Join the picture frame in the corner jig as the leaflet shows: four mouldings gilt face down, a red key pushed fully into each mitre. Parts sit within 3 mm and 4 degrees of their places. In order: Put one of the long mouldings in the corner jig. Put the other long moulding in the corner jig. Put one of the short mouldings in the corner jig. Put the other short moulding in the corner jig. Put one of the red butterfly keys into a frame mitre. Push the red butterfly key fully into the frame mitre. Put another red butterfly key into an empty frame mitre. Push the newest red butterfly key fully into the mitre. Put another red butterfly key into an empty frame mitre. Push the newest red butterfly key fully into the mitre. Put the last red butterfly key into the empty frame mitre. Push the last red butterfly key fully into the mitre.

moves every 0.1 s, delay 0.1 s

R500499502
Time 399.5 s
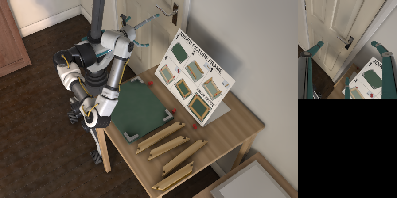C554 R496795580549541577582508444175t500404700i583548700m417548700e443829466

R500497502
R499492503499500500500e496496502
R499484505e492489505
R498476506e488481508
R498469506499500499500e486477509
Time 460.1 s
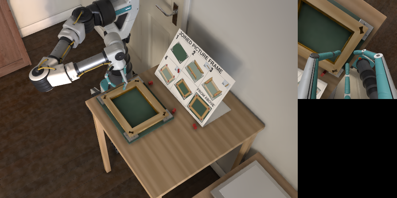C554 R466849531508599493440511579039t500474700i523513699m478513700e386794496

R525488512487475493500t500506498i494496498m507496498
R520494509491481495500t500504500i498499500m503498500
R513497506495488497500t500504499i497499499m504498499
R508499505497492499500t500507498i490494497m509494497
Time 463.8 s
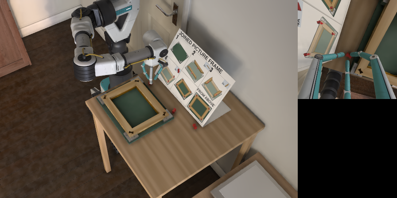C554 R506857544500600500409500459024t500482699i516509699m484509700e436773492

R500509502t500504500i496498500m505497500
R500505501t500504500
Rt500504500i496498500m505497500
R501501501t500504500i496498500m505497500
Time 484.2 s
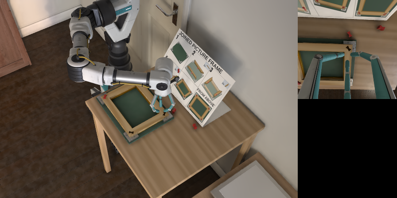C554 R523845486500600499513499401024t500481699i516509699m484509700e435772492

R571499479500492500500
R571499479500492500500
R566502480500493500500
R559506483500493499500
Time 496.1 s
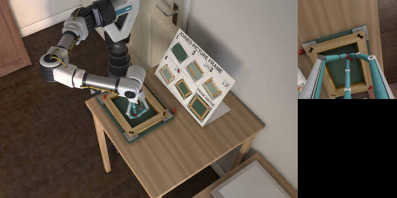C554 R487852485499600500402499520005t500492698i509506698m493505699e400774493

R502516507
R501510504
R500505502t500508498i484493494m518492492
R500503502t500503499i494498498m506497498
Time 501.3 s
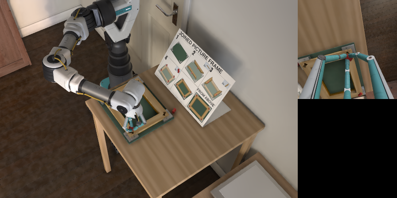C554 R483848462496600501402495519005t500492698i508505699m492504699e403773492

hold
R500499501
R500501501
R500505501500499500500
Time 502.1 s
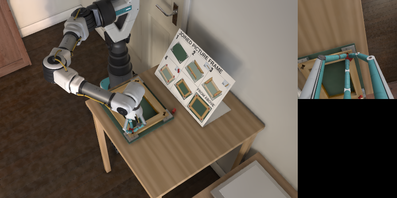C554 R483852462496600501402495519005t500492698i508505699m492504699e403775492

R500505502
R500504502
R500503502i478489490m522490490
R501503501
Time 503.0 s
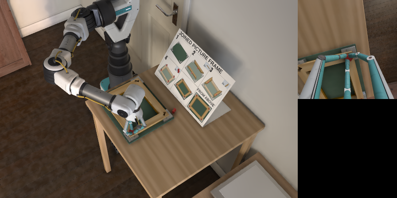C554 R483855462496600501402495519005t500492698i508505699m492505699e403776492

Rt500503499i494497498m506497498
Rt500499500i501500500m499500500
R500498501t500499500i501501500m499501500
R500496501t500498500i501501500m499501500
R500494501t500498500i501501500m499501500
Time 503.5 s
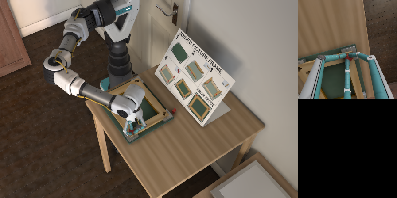C554 R483855462496600501402495519009t500490699i510506700m490506699e403776492

R500490502t500494500i506503500m495503500
R498488502m495503500
R492489503t500495501
R486492505m498501500
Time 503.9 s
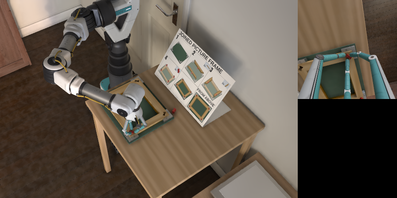C554 R483852462496600501402496519021t500484699i515509700m486508700e402775492

R484496505
R485500505
R491504504
R496508503
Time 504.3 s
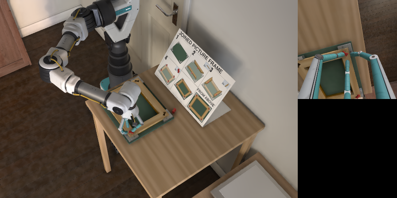C554 R478851463496600501402496519023t500482700i516509700m485509700e397775493

R499509502
R500508501
Rt500499500
hold
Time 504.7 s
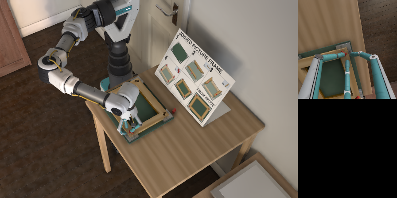C554 R477853463496600501402496519022t500483699i516509700m485509700e397776493

Rt500498501
R499504501500500501500
Rt500497502
hold
R499502501t500496502
R499499501
R502491503496498499500t500496502
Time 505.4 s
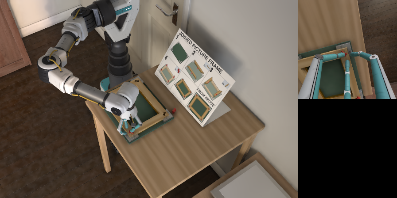C554 R477853463496600501402496519023t500483699i516509700m485509700e397776493

R506481507491495497500
R515473516483489493500t500497501
R527473525476481489500t500501499e482486508
R539481534471473487500t500502499e483488508
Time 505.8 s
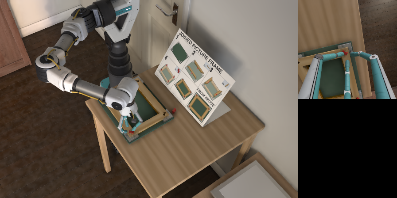C554 R479850464499600493401500514025t500479701i516509700m485509700e394774494

R549490539468467487500
R555496542469463489500
R558499543473462493500
R560500542481462499500e529496492
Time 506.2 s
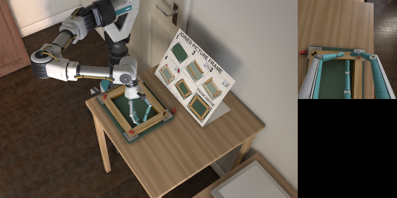C554 R497844474524589461405513472024t500481700i516509700m485509700e393770495

R562499540489462506500e544492491
R562498537498463513500e556488492
R563498535505463520500e568491493
R560500531512465525500e578497496
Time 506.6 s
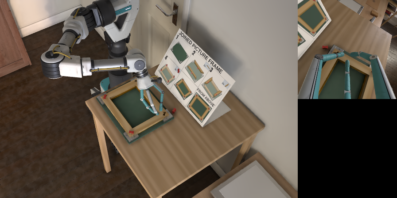C554 R515844486535585461421504438024t500481700i516509700m485509700e405768493

R555504526517469528500e585504500
R544510521519476527500
R531518514519483524500
R518519508515490518500
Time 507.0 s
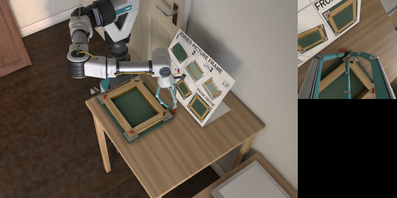C554 R532847496517597485448496415024t500481700i516509700m485509700e432767493

R508515504510496512500
R502509502
hold
hold
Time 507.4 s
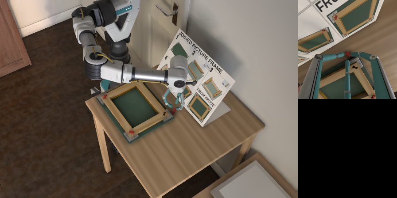C554 R535852499500600500456500410024t500481700i516509700m485509700e446772495

hold
hold
R501502501
R501506501500502500500
R501513502
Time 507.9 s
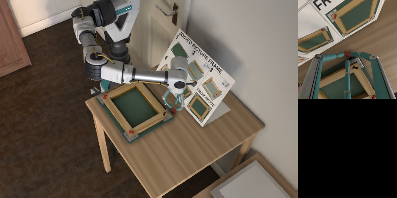C554 R535853498500600500456500410024t500481700i516509700m485509700e446772495

R501518502500502500500
R500518502
R500514502t500504500i497498500m502499500
R500509501t500506500i495497500m504497500
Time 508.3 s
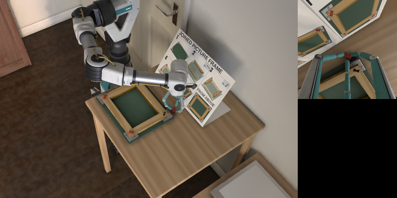C554 R535859499500600500454500411024t500481700i516509700m485509700e447776494

R500505501t500506500m504497500
Rt500506500i495497500m504497500
Rt500506500i495497500m505498500
Rt500506500i495497500m505498500
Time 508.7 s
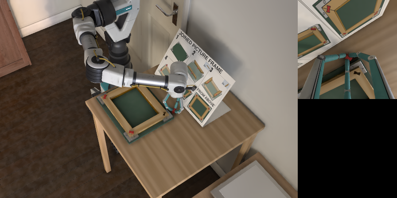C554 R535861498500600500454500411010t500489700i510506700m489506700e447776494

Rt500502499i498499499m501500499
Rt500507497i491495496m508495496
Rt500513494i483490491m516490492
Rt500517493i478487489m521487490
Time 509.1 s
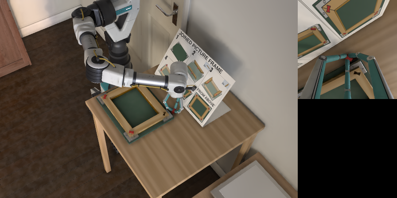C554 R535861499500600500454500411007t500491700i509505700m490506699e447776494

Ri479488490
R500496501t500515494m521488491
R500491501
R500480501
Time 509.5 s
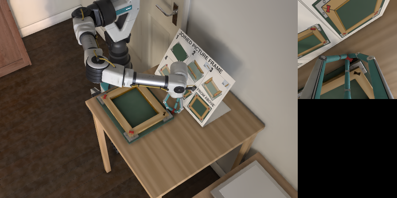C554 R535861498500600500454500411004t500493699i508505699m491505699e447776494

R498469501500499500500
R491462497499494500500
R483462492498488501500
R473471486497482501500
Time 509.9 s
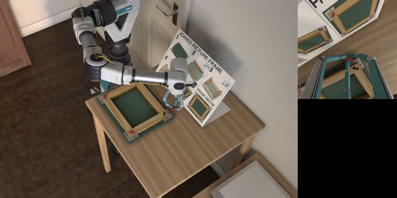C554 R534853498500600500455500410004t500493699i508505699m491505699e445773494

R468482483497479502500
R471493485497482502500m521489490e473495496
R480499490498487501500
R489504496499493501500
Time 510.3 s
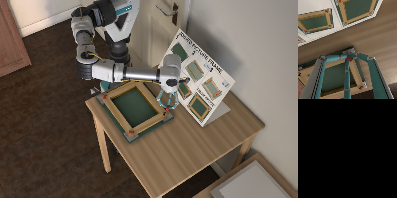C554 R524846492499600496477496403004t500493699i508505699m491505699e435769493

R496506499
R499505501
hold
hold
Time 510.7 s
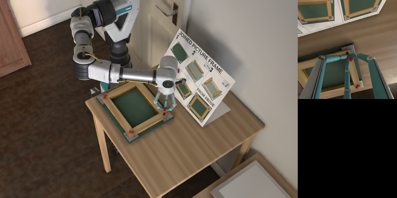C554 R522848491499600496481496402004t500493699i508504699m491505699e434769493

hold
R501501502
R501503502
R501508502t500514495i478489490m522490491
R501511502
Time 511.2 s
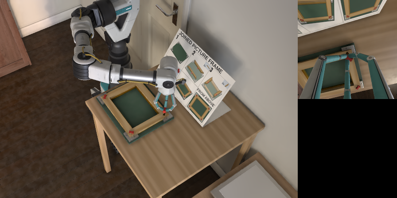C554 R522849491499600496481496402004t500493699i508504699m491505699e435770493

R501512502
R501509502
R500507502
R500505502
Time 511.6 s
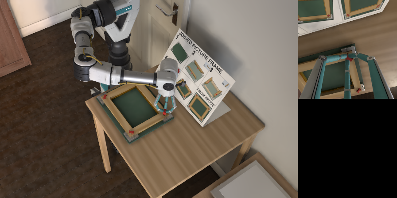C554 R523852491499600496481496402004t500493699i508505699m491505699e435772492

R500504501
R500504501
hold
R500502501
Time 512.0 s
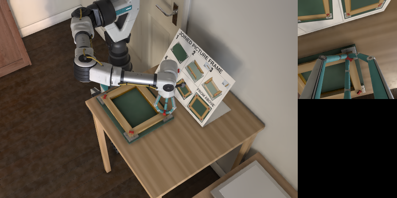C554 R523854491499600496481496402004t500493699i507505699m491505699e435772492

hold
hold
hold
Rt500510496i483492493m517492493
R501500502t500503499i494497498m506497498
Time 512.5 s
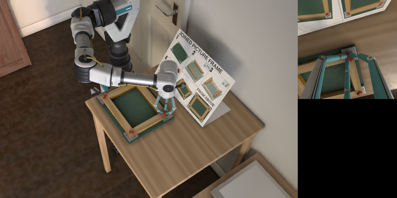C554 R523855491499600496481496402004t500493699i508505699m491505699e435773492

Rt500499500i501500500m499500500
R500498502t500499500i501501500m499501500
R500496501t500498500i502501500m499501500
R500494501t500498500i502501500m499501500
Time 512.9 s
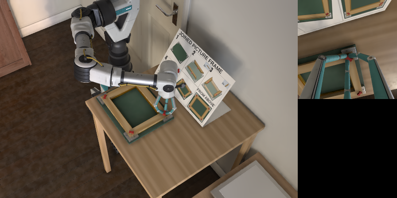C554 R523855491499600496481496402009t500491699i509506700m489506699e435773492

R500491501t500494500i505502500m495503500
R500488499t500492500i505503500m494503500
R498489493m497502500
R496492486i502501500
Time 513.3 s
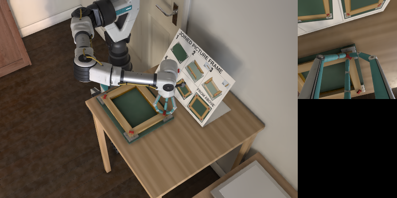C554 R522852491499600496481496402021t500484699i514508700m484509699e434772492

R495497484
R496500486i501500500
R498505492
R499508497
